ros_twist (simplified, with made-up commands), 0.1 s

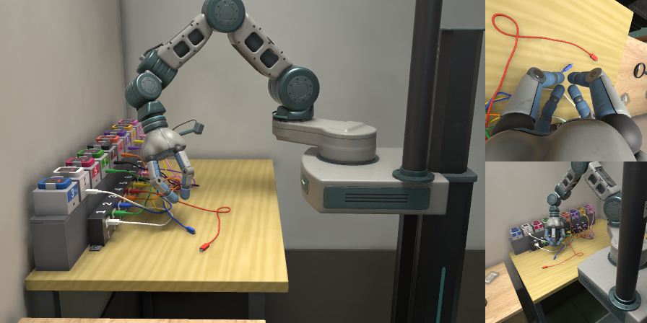R 470 139 82, -34 32 -88, 55 83 8, 16, tips 0 -18 157, 17 0 157, 0 18 157, -17 0 157. Base. Camera 267 1257 479, 5 -96 -27, -100 -5 0

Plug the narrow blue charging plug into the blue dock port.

twist: {linear: {x: 0.002, y: -0.003, z: -0.015}, angular: {x: -0.01, y: -0.06, z: 0.08}}
gripper: {position: 0.017}
thumb: {thumb_x: 0.000, thumb_y: 0.000, thumb_z: 0.000}
index: {index_x: 0.000, index_y: 0.000, index_z: 0.000}
middle: {middle_x: 0.000, middle_y: 0.000, middle_z: 0.000}
ring: {ring_x: 0.000, ring_y: 0.000, ring_z: 0.000}
cmd_vel: {linear: {x: 0.000, y: 0.000}, angular: {z: 0.00}}
